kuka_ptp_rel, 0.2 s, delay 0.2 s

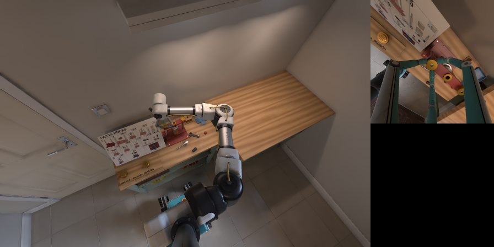R joints 77 37 -83 103 79 -91 141, 581 -133 234, 0 0 -100, 24 -97 0, 31, tips 0 -22 199, 19 10 199, -19 10 199. Torso joints 465. Camera 39 -36 1213, 44 -21 -87, -44 -90 0

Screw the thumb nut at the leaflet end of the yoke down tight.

PTP_REL {A1 0.77, A2 -0.08, A3 -1.06, A4 -0.13, A5 0.51, A6 0.54, A7 -25.33}
GRIP(39.0)
SET_index({index_x 0.9, index_y 0.7, index_z 0.1})
SET_middle({middle_x -1.5, middle_y 0.9, middle_z 0.0})
